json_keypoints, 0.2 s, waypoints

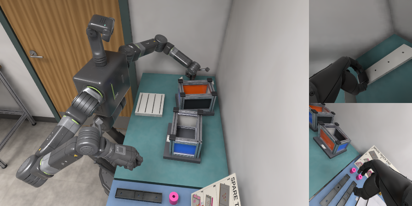R 300 -398 1173, 0 0 -100, 91 42 0, 43, tips 15 18 124, 24 75 126, 6 76 125, -10 40 66, -22 39 59. L 392 563 880, 0 0 -100, 28 -96 0, 31, tips 15 -22 125, 24 -68 126, 7 -69 126, -10 -40 66, -22 -39 60. Base. Camera 548 -735 1904, -25 67 -70, 95 32 -3
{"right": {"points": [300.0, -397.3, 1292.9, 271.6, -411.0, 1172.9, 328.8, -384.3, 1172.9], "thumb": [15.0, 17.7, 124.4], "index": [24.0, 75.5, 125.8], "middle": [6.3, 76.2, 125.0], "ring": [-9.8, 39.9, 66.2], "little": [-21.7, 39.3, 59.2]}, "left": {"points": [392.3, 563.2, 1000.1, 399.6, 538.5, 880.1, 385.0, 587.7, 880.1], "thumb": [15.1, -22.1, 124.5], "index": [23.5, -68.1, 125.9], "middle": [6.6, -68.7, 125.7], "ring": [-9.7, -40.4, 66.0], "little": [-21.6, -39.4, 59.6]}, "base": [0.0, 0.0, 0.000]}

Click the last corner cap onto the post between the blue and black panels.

{"right": {"points": [300.3, -397.1, 1292.9, 271.9, -410.8, 1172.9, 329.1, -384.1, 1172.9], "thumb": [15.1, 18.1, 124.4], "middle": [6.3, 76.3, 125.0], "ring": [-9.9, 39.8, 65.9], "little": [-21.4, 39.2, 58.5]}, "left": {"points": [392.4, 563.0, 1000.0, 397.1, 547.0, 880.0, 387.7, 578.8, 880.0], "thumb": [17.1, -47.0, 117.0], "index": [22.5, -60.7, 122.8], "middle": [5.6, -59.1, 121.7], "ring": [-9.7, -40.4, 63.0], "little": [-20.6, -39.3, 57.6]}, "base": [-0.1, 0.0, 0.000]}
